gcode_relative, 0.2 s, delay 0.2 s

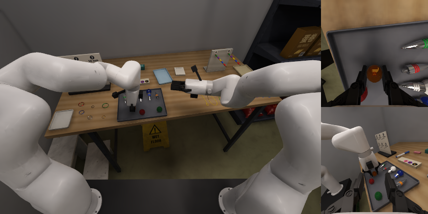R 535 -83 182, 17 98 -3, 92 -17 -34, 47. L 521 161 37, -1 14 -99, 100 5 0, 33. Camera -23 0 644, 66 0 -75, -1 -100 0

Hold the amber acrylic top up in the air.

T2 G91 G1 X2.3 Y-9.7 Z27.7 A-5.6 B-3.5 C-4.3 S0.4
